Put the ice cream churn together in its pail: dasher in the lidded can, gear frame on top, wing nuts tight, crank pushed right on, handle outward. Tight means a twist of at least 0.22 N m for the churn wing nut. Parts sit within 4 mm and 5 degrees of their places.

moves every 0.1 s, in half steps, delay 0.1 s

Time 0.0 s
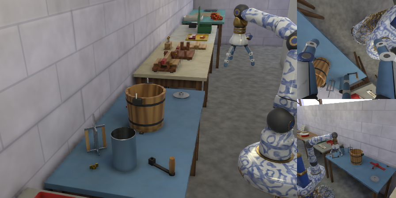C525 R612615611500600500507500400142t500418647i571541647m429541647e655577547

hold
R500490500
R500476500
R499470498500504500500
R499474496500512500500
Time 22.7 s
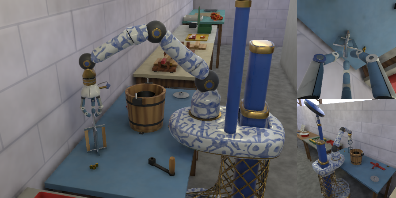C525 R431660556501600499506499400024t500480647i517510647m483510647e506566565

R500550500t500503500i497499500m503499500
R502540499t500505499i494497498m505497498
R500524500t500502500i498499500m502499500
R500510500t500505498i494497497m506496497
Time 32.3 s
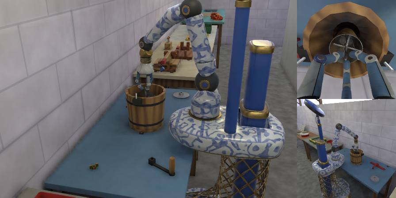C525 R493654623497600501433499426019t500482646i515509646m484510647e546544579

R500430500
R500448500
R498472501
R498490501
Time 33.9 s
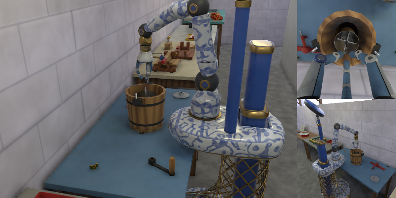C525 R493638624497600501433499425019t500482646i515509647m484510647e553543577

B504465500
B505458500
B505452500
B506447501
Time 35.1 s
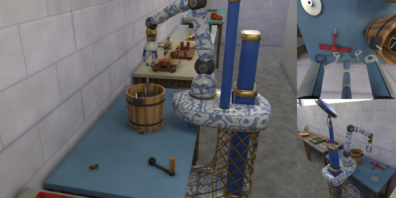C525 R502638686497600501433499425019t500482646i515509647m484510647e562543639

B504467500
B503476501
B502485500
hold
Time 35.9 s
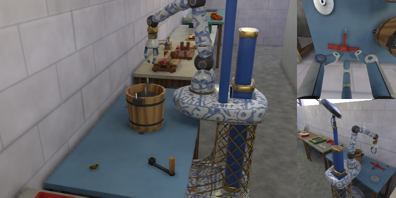C525 R504638702497600501433499425019t500482646i515509647m484510647e565543655

R518512508t500494500i506503500m495502500
R540528519500502500500t500489500i510506500m490505500
R559542530500508500500t500488500i511506500m489506500
R572550536499516498500
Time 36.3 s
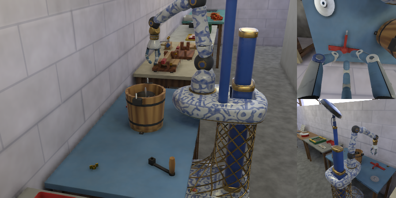C525 R507640703497600501433499425025t500479646i517510646m482510647e565542655

R578556538499524498500
R580558537499530498500
R577560536499534498500
R574562535499536498500
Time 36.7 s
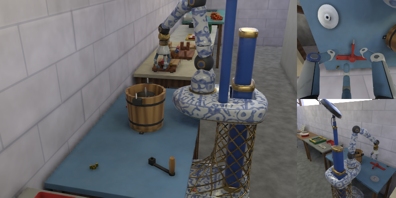C525 R524653712498600500422498438046t500469646i527515647m473516647e565543658

R574564535499538498500
R574566535499538498500
R572568534501538497500
R567572532499536498500
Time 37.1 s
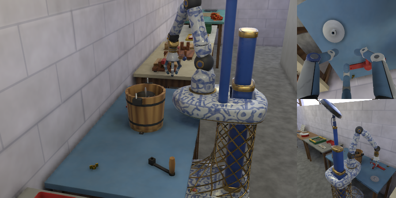C525 R539665719498600500409498459046t500469646i527515647m473516647e560545666

R559578528499534498500
R551584525499530498500
R535580516501524497500
R518570508502516499500
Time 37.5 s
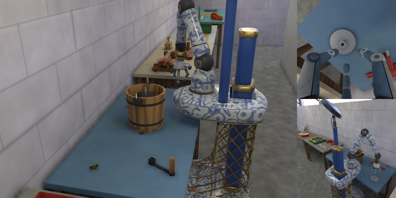C525 R554684726500600499401500487046t500469646i527515647m473516647e553553682

R507550501
R503530501500502500500
R500514500
hold
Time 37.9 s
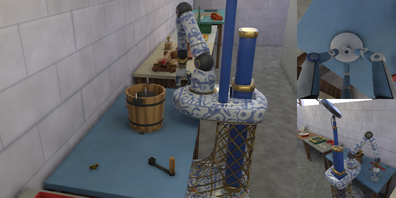C525 R556696727500600499400500494046t500469646i527515647m473516647e552559693

hold
hold
hold
R498520501501500502500
R498540501t500502500i498499500m503498500
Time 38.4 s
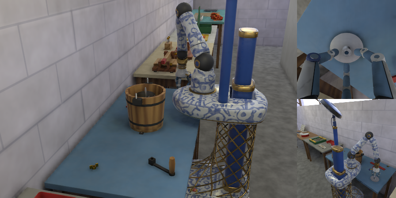C525 R556696727500600499400500494046t500469646i527515647m473516647e552559693

R499540503t500503500i495498499m505497499
R500528500t500512496i484491494m516491494
Rt500501499i498499499m502499499
R500504500t500498501i503502501m497502501
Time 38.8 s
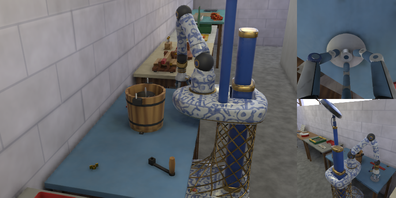C525 R556703727500600499400500494039t500472646i524514646m476514646e553564700

Ri507504503m493504503
Rt500499502i501501502m499500502
Rt500504501i497498501m503498501
Rt500505500m505497500
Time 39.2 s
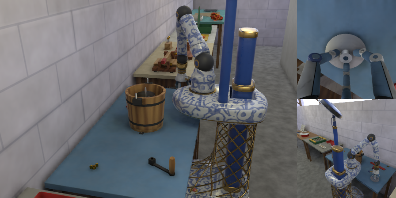C525 R556705727500600499400499494040t500472647i524514647m476514647e553565700

Rt500506500i495497500m505497500
Rt500502499i498499499m502499499
Rt500510496i488493494m512494494
Rt500519491i478487487m522487487
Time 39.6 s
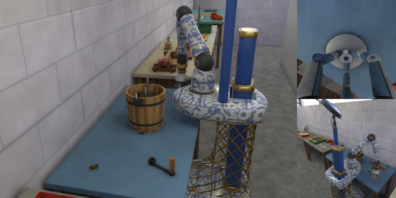C525 R556705727499600499400499494029t500477647i519511647m481511647e554565700

Rt500526486i469482478m531482478
Rt500527484i467481476m533481475
R500498500502500499500t500526485i469483477
Ri470483478m532481476
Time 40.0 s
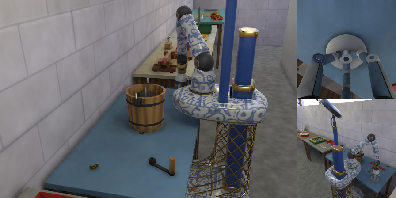C525 R556705727499600499400499494024t500480646i517509645m482510646e554565700

Rt500525486
Ri470484478
R500496500
R500480500
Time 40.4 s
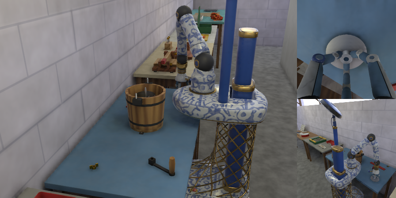C525 R556705727500600500400500494023t500480645i517509645m482510646e553564700

R499460498500498500500
R488434487500488500500
R476414477500478500500
R462410465500470500500
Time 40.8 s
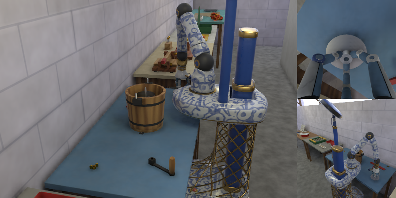C525 R555696726500600500400500490023t500480645i517509645m482510646e553559692

R453414458498464501500
R448420452497458499500
R445424449499456498500
R442426448500454500500t500524486i470484479m531481477
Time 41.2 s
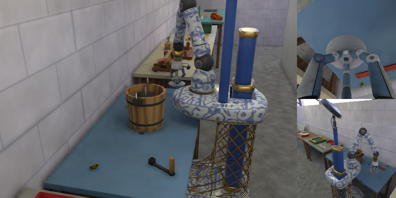C525 R546678717499600500406499465023t500480645i517509645m482510646e556548672

R442428448498450501500
R442430446498448501500
R440432442500448500500
R439432440500448500500t500525486m532481476
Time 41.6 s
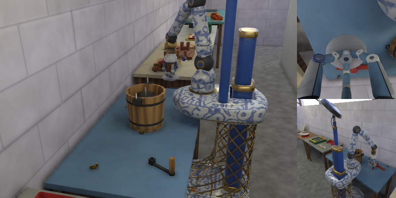C525 R535664707499600500422499438023t500480645i516510645m482510646e567543658

R441434440498448501500
R443438434498448501500
R444442430498448501500
R446446425497448499500
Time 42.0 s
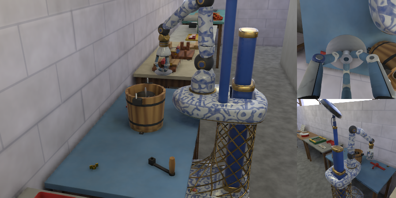C525 R521648692500600500455500411023t500480645i516510645m482510646e576541650

R447448422498448501500
R451452416498452501500
R453458411498454501500
R456464408498456501500
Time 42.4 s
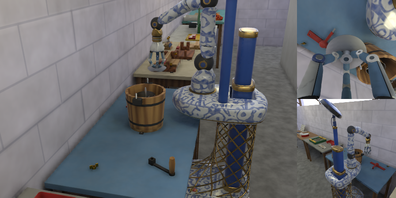C525 R510637675500600500491500400023t500480645i516510645m482510646e579541647

R461470403498458501500
R465474402497462499500
R466480399497468499500
R467490397498480501500
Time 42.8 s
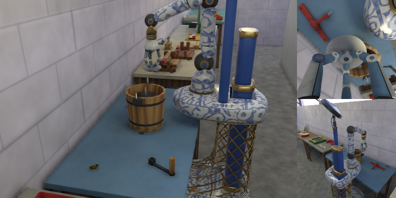C525 R502630655501600500522500402023t500480645i516510645m482510646e579541647

R469498396498490501500
R471514400
R474532409i470485479
R480552435496500501500
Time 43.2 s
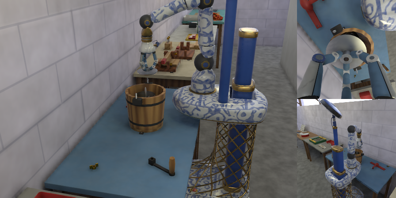C525 R496630634501600500532500405023t500480645i516510645m482510646e572541646

R490562463
R496552484
R499534496
R500516500
